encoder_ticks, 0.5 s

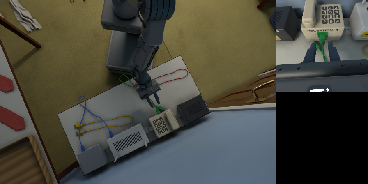R joints -38 41 -22 129 -31 -47 -157, 559 232 929, 63 49 -60, 63 -78 1, 30. Torso joints 573. Camera 629 156 1938, -12 -2 -99, -15 99 0
1615,2512,1796,3515,1695,1510,259,30,573

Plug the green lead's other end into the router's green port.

1714,2483,1767,3567,1447,1461,263,30,573
